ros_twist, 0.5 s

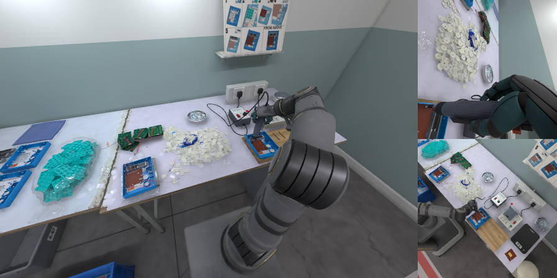R 428 -235 184, 36 -27 -89, 64 77 3, 32, tips 13 14 105, 20 58 106, 5 58 106. Base. Head -17 45. Camera 17 134 574, 68 -21 -71, -29 -96 0

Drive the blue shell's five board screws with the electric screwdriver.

twist: {linear: {x: 0.000, y: 0.000, z: 0.001}, angular: {x: 0.00, y: 0.00, z: 0.00}}
gripper: {position: 0.017}
thumb: {thumb_x: 0.000, thumb_y: 0.000, thumb_z: 0.000}
index: {index_x: 0.000, index_y: 0.000, index_z: 0.000}
middle: {middle_x: 0.000, middle_y: 0.000, middle_z: 0.000}
cmd_vel: {linear: {x: 0.000, y: 0.000}, angular: {z: 0.000}}
head: {pan: 0.00, tilt: 0.00}
